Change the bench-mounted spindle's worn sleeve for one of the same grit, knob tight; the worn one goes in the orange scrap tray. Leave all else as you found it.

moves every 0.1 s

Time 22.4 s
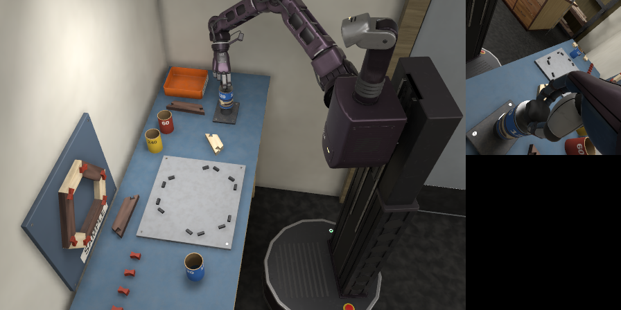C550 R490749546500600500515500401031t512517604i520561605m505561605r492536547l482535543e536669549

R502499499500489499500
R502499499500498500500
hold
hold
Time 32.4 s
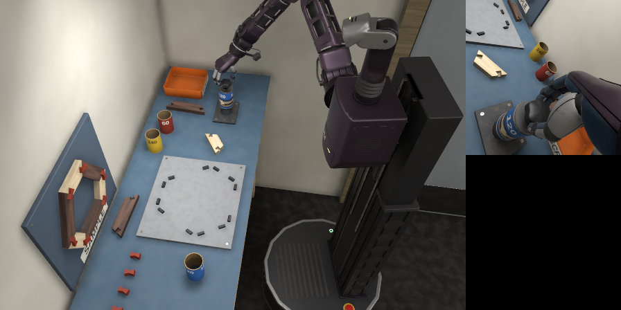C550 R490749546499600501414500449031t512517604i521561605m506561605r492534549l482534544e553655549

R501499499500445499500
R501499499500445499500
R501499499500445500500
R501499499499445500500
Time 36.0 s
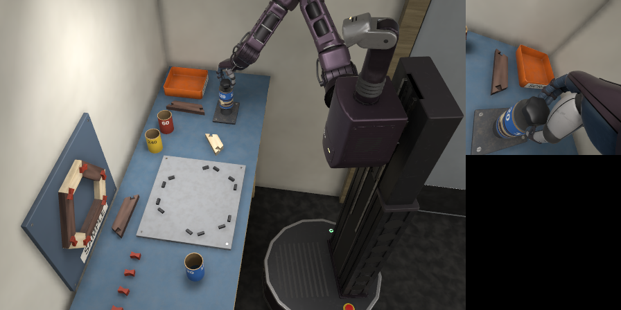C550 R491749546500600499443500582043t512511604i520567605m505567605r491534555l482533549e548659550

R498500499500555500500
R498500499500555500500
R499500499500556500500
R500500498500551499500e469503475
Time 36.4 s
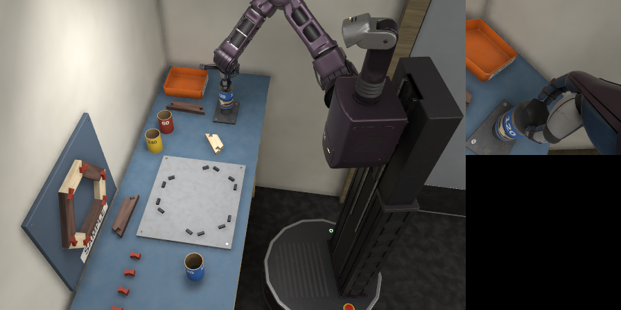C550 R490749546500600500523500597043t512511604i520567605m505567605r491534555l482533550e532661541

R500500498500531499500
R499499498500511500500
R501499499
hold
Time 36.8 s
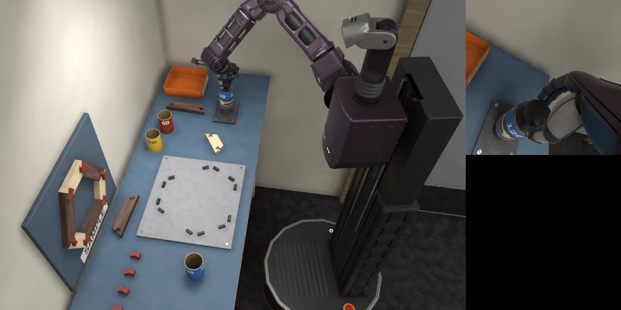C550 R490749546500600500549500587043t512511604i520567605m505567605r491534555l482533550e527661536

Rt500505500i500495500m500495500
R500499499500499500500
R500499499500498500500t500505500i500495500m500495500
R501500499500495500500t500499500i500495500m500495500
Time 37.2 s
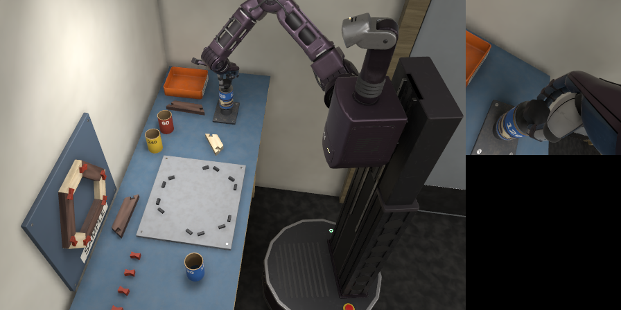C550 R490749546500600500548500588036t512515604i520563606m505563605r491534555l482533550e527660536

R501500499500488500500t501504499i500497499m500498499
R501499500500471501500t501517497i499492499m500493498r500500498l500500499e512491504
R501499499500454501500t502528492i499488497m500489496l501500498e524493516
R501499499501446500500t502531491i499487497m500488496r500500497e534501529
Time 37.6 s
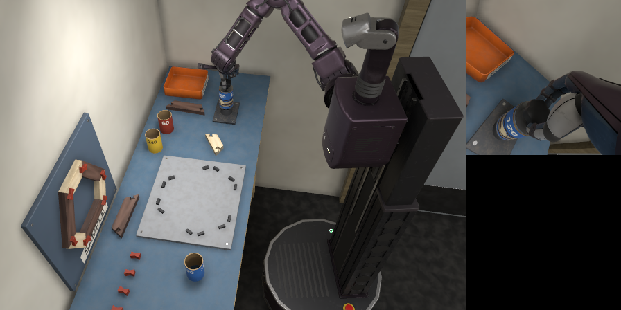C550 R490749546500600500508500600032t513516604i520561605m505561605r491534554l482533549e533658539

R501499500500445500500t501530490i498484496m500486495l501501498
R501499500500444500500i498484496r500500498l501500498e543503528
R501499499500444501500r500500498l500500498
R501499499500445501500r500500498l500500498e540501517
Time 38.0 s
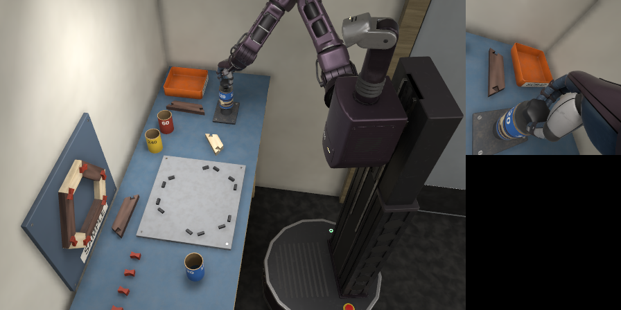C550 R490749546500600500440500580031t514517604i520561605m505560605r491534552l483533547e551659551

R501500499500444500500
R501500499501444500500r500500498l500501498
R500499499500444501500
R500499499500444500500e485491489
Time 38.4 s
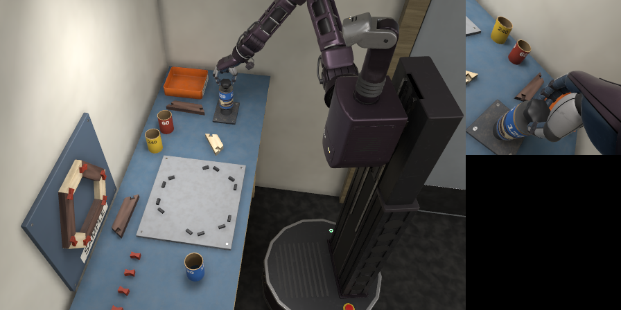C550 R490749546500600500400500499031t513517604i520561606m505561605r492534549l482534544e558656551

R501499499500445500500m500485495r500501498l500501499
R501499499500444499500
R501499499500445500500
R501499499500445500500
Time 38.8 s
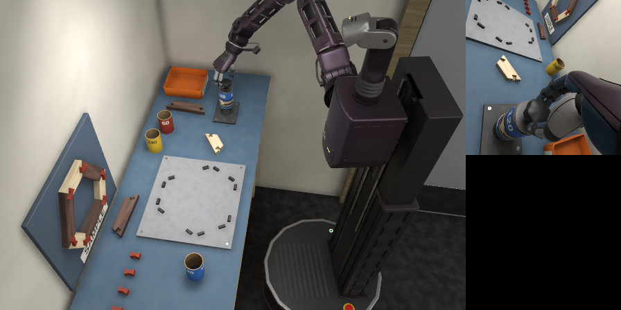C550 R490749546500600500434500425031t512517604i520561606m505561605r492535548l482535543e549659550

R501499499500445500500e469523498
R501499499500444500500
R502499499500449500500
R502499499500468499500
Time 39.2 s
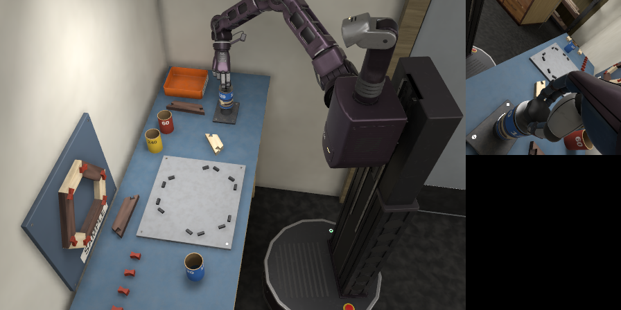C550 R490749546500600500509500400031t512517604i520561606m505561605r492535548l482535543e536668548

R502499499500489499500
hold
hold
R501499499500500500500
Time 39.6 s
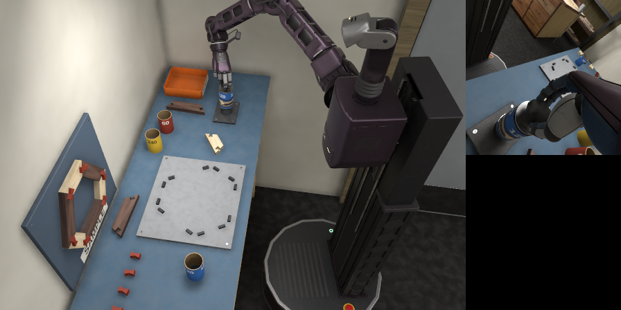C550 R490749546500600500519500402031t511517604i520561606m505561605r492535548l482535543e533669547

hold
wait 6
Rt504528491i498485496r500501499
R501499499500501500500t502514497i499493498m500493498r500501500
R502499499500503500500t500499500i500501500m500501500r500499500
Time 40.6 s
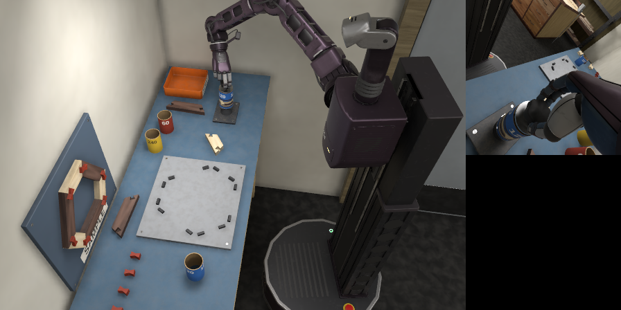C550 R490749546501600500518500402032t512517604i520561606m505561605r492536547l482535543e533670547

R502499500500506501500t500498500i500502500m500502500r500499500
R502500499500511500500t500496500i500504500m500504500
R501500499501528500500t501495500i500505500m500505500r500500502l500500501
R500499499501546500500m500505500r500499505l501498503
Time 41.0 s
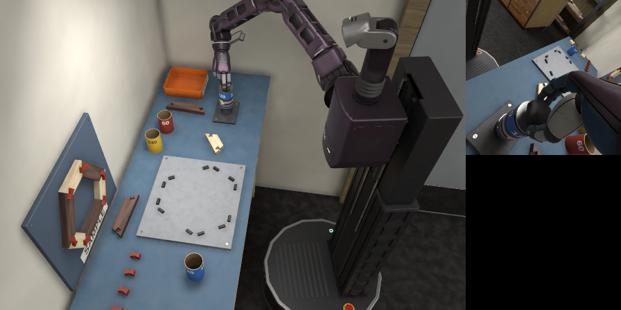C550 R490749546500600500496500400041t511513604i520566606m505566606r492535548l482535543e538667549

R501498499500554500500t501499500i500501500m500501500l500498504
R502499499500556501500l500499502
R501499499500556501500r500500502l500500501
R500499499500555500500l501500501
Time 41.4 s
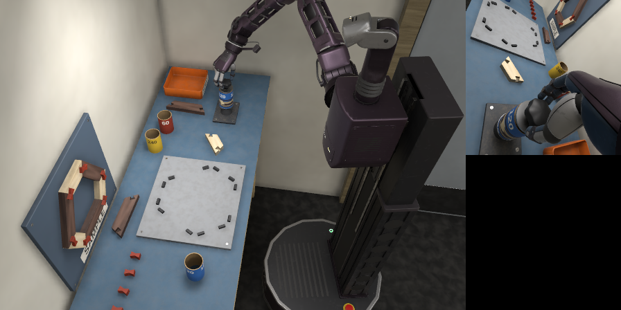C550 R490749546500600500424500435043t512511604i520567606m505567606r492534552l482533547e551659551

R500499499500555500500r500500502
R500500499501555500500r500500502l500500501
R500500500501556500500l500500501
R500500500501555500500l500500501
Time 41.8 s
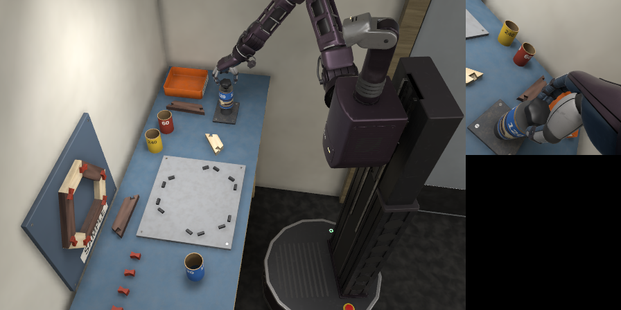C550 R490749546500600499401500513043t512511604i520567606m505567606r492534555l482533548e557655551

R500500500501555500500r500500501l500500501e487509502
R499499499501555499500l500500502
R498499499501555500500e462502485
R498500499501555500500
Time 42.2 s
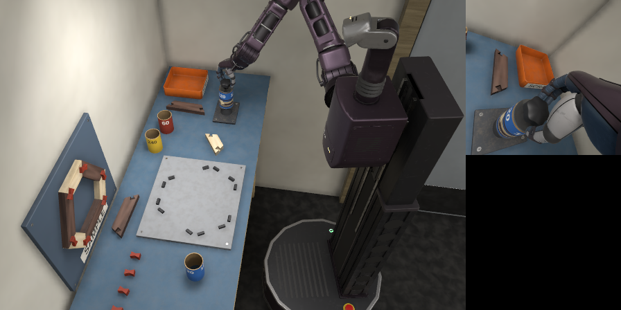C550 R490749546500600499443501582043t512511604i520567606m505567606r492533556l482533550e548658549

R498500499501555500500e459501476
R499500499500555500500
R499499499500555500500
R499499498500552500500e472508482
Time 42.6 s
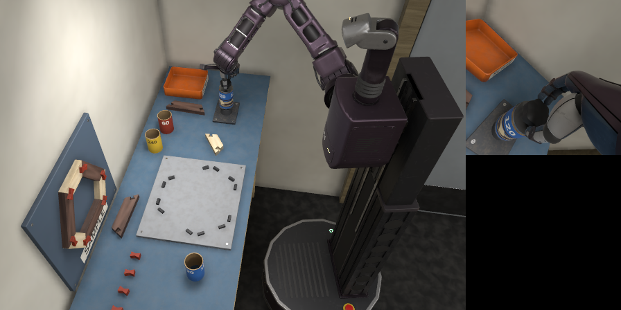C550 R490749546500600500522500597043t512511604i520567606m505567606r492534556l482533550e532660540

R500500498500532500500
R500500498500511500500
hold
hold
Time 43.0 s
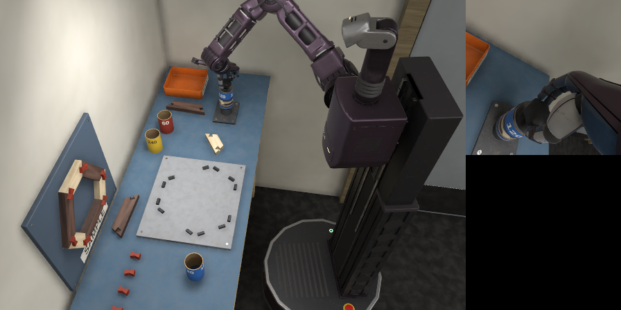C550 R490749546500600500549500587043t512511604i520567606m505567606r492534556l482533550e528661537

R500499499500498500500t500505500i500495500m500495500
R500499499500497500500
R501500499500495500500t500505500i500494500m500495500
R501500499500489500500t500499500i500494500m500494500
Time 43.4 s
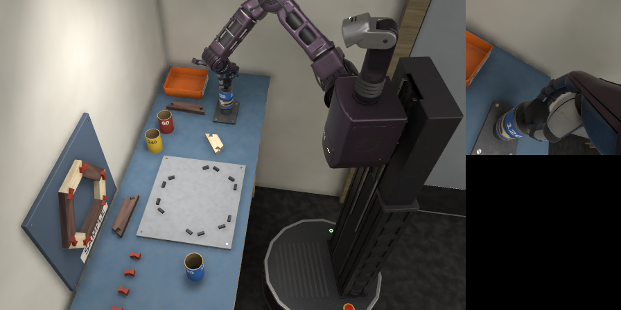C550 R490749546500600500547500588036t512514604i520563606m505563606r492534556l482533550e528661537

R501499500500472500500t500501500i500498500m500499500
R501499500500454500500t500513498i499494499m500495498r500500499l500500499e522489511
R501499499500445500500t501525494i499490497m500491496r500500497l501500498e534498525
R501499498500444500500t502532490i498486496m500487495
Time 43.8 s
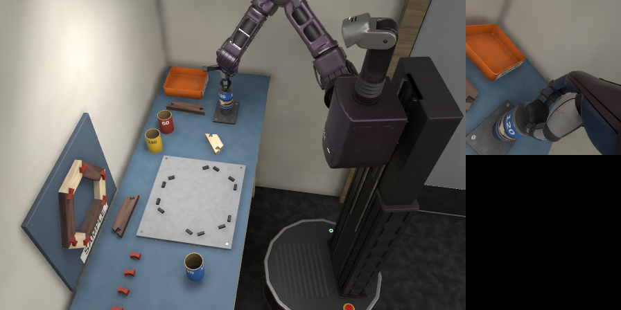C550 R490749546501600500489500599032t514516604i520561606m505561605r492534555l482533549e537658542

R501499499500444501500t501530490r500500497l501500498
R501499499500444501500t501530490i498484496m500486495l500500498
R501499499500445500500r500500498l500500498e540501517
R501500499500445500500r500500498l500500498
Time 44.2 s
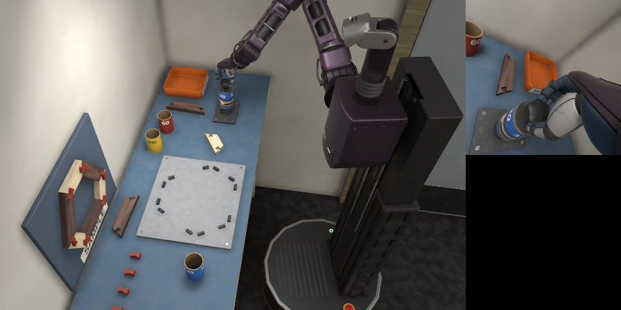C550 R490749546500600499419500558031t514517604i520561606m505561605r492533552l482533547e555660553

R501500499500444500500e513487496
R501499500500444501500t500529490m500485495r500500498l500501498
R500499500501444501500
R500499500501444500500e478500492
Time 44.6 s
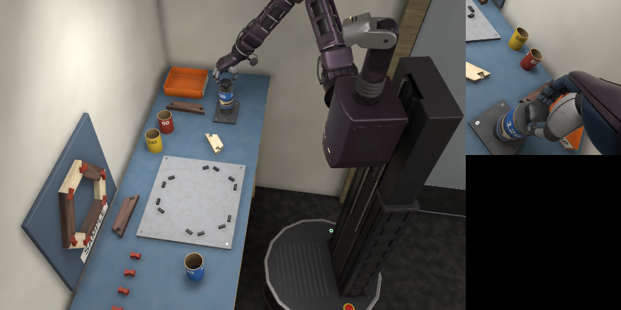C550 R490749546499600500402499478031t513517604i520561606m504561605r492533549l482534544e555655550

R501499500500445499500r500501499l500501499
R501499500500444499500
R501499500500445500500
R501499500500445500500r499501499l500501499e469524499
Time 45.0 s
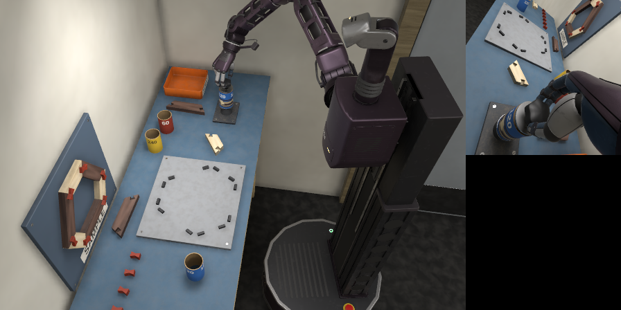C550 R490749546500600500451500413031t512517604i520561606m504561605r492534548l482535544e545661550

R501499500500445500500
R500499500500448500500
R501500500500468500500
R501500499r500501499
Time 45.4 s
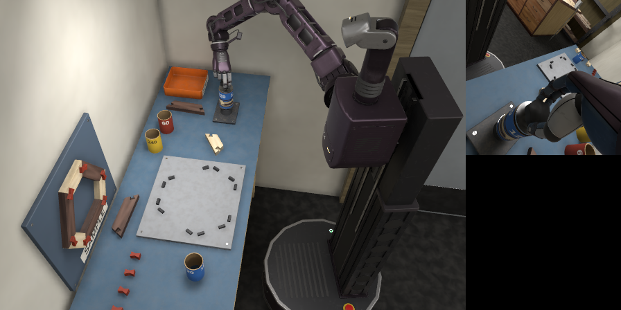C550 R490749546500600500517499402031t512517604i520561606m504561605r491535548l482536543e534669547

hold
R501499499500500500500
hold
hold
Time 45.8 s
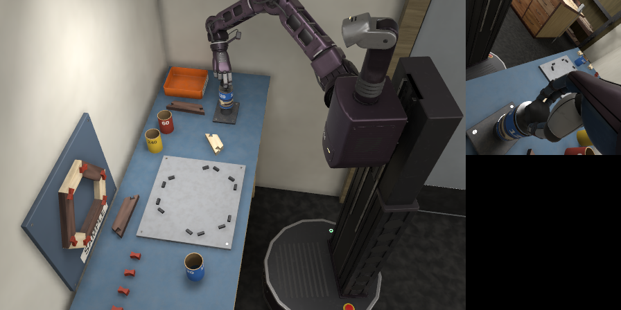C550 R490749546500600499519499402031t512517604i520561606m504561605r491536547l482536543e533669547

R501499499501501500500t502523494i499488497m500488496
R501499499501502500500t501508499i500496499m500496499
R501499499500505500500t500499500i500501500m500501500
R501500500500511500500t500497500i500503500m500503500
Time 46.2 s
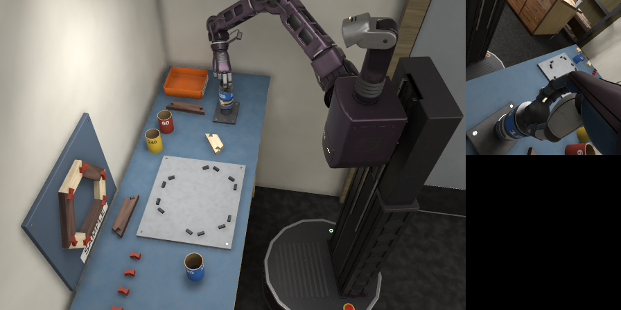C550 R490749546500600500513500401035t511515604i521562606m504563606r491536547l482536543e534668547

R500500500500527500500t500496500i499505500m500505500
R500499499500543501500t501495500i499506500m500505500r500500503l500498502e525484508
R501499499500549501500t501497500m501504500r500499503l501497503
R501499499500551500500t501500500i500501500m501500500r500498506l500499503
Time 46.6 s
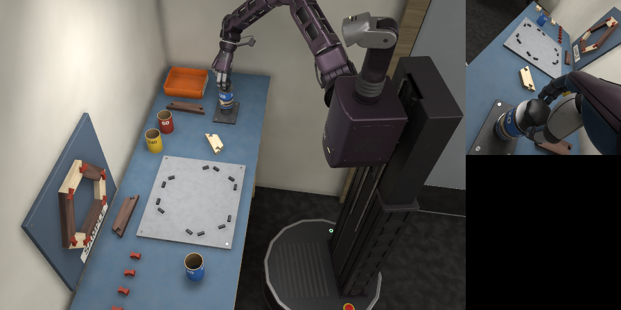C550 R490749546500600500453500412045t512511604i520568606m505568606r491535550l482533545e543662550

R501499498500551500500r500500503l500500502
R500499499500552500500r500500503l500500501
R500499500500551500500i500499500l500500501
R500499500501551500500r500500502l500500501
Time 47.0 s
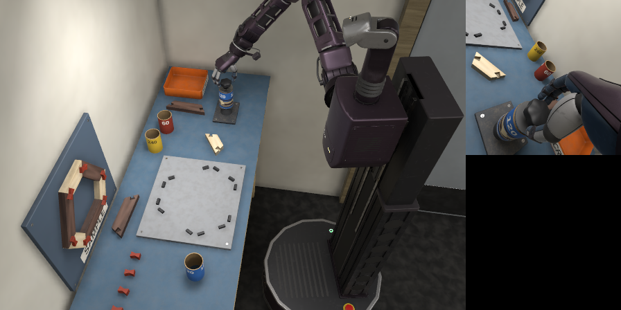C550 R490749546500600499404500471042t512512604i520567606m505567606r492534553l482533547e553655549

R501500499501551500500r500500502l500500501
R500500499501550500500l500500501
R500500500501551500500l500500501e500513508
R499499500501550500500r500499501l501500501
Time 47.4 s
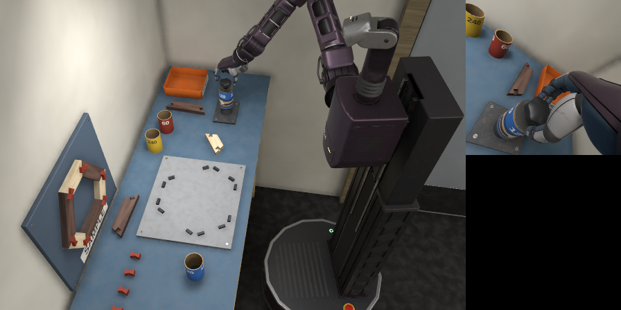C550 R490749546500600499411500545042t512512604i520567606m505567606r492534555l481533548e558658553

R499499499501550500500l501500501e475507496
R499500499501551500500
R499500499501551500500l500500501e460499481
R499500499500547500500
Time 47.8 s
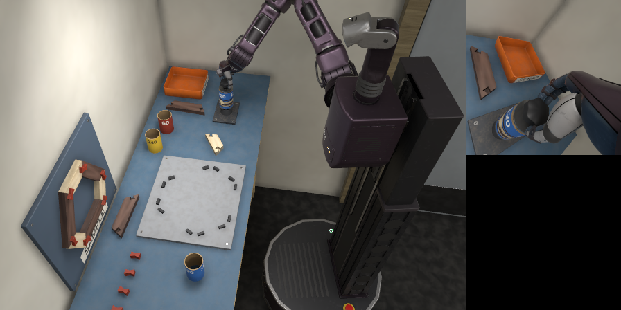C550 R490749546500600500466500594042t512512604i520567606m505567606r492533556l482533549e545659548

R499499498500529500500
R500499499500510500500
hold
hold
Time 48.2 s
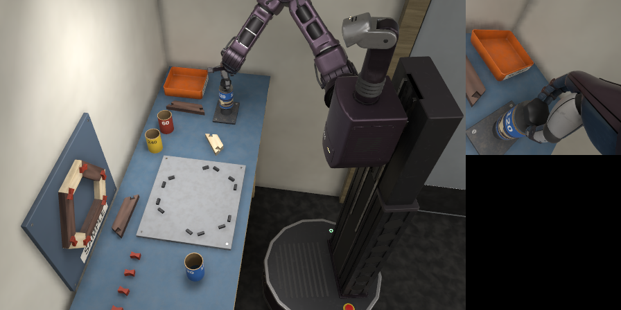C550 R490749546500600500483500599042t512512604i520567606m505567606r492533556l482533549e539659545

Rt500505500i500495500m500494500l500499501
R500500499500498500500
R500500499500494500500t500505500i500494500m500494500
R500499499500489500500t500499500i500494500m500499500
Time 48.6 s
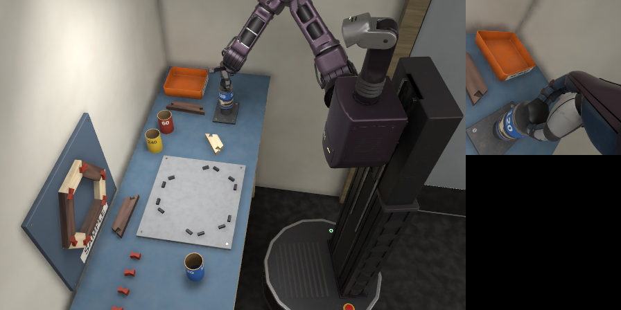C550 R490749546500600500477500597035t512515605i520562606m505562606r492533556l482532550e540659546

R500499499500473500500t501510498i500494499m500494498r500500499l501500499
R500499499500458500500t502522495i499490497m500489496r500500497l501500498e532502518
R501499499500450500500t503531490i498486496m499486495
R501499498501449501500t502530490r500500497l501500498e536500514
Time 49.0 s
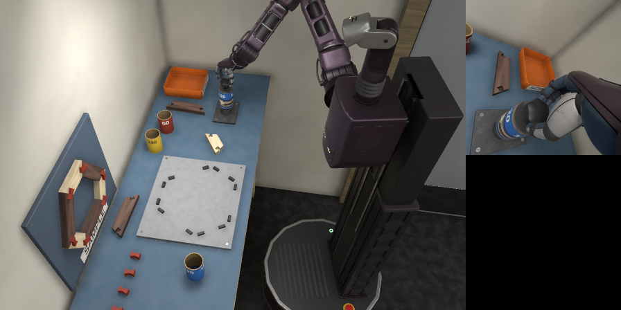C550 R490749546501600499431501573032t514516604i520561605m505560605r492533554l482532549e552660552

R501500498500449501500t501530490i498484496m500485495l501500498
R500500499500449500500r500500498
R500499499500449500500m500484494r500500498l500500498
R500499499500450500500
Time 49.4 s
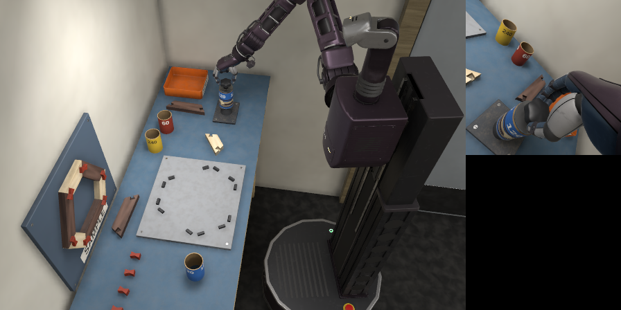C550 R490749546500600500400500495031t513517604i520561606m505561606r492533551l483533546e558656551

R500500499500449500500r500500498l500500498e478495489
R501499499500449500500
R501499499500449500500
R501499499500449500500t501529490r500501498l500501499
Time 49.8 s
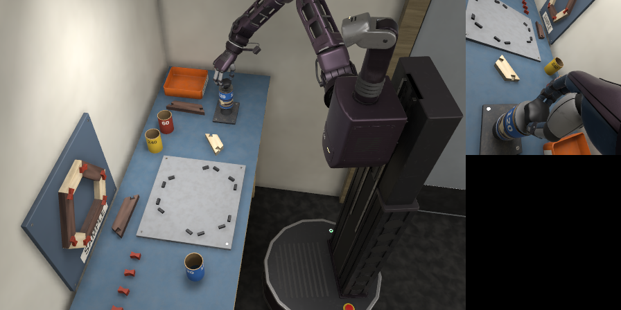C550 R490749546500600500432500427031t513517604i520561606m504560606r492533549l482533544e549657549

R501499499500449500500
R501498499500449500500e471521497
R501498499500449500500
R501498499500453500500
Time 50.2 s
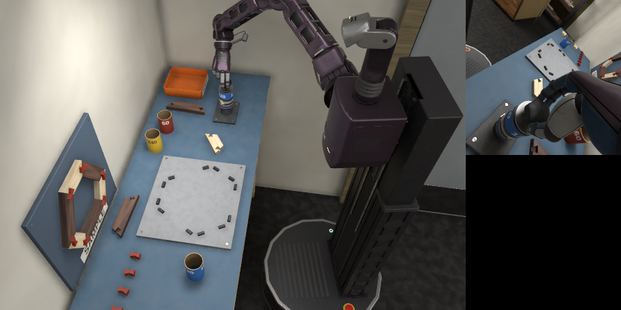C550 R490748546500600500501500400031t512517604i520561606m504561606r492534548l482534544e537665548

R501498499500471500500
hold
hold
hold
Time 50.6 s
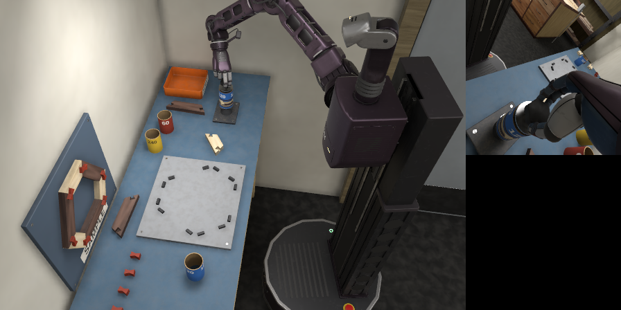C550 R490748546500600500519500402031t511517604i520561606m504561606r492534548l482534544e533668546

R501491498500503500500
R501483497500507500500
R503483491500512500500
R505490482500517500500
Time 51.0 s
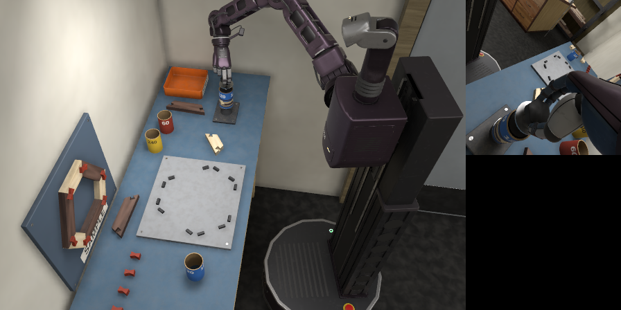C550 R490743543500600500505500400031t511517604i520561606m504561606r492534548l482534544e536664546

R508501472500519500500
R510512464500520500500e511485496
R511520459500520500500e507490497
R511526458500519500500
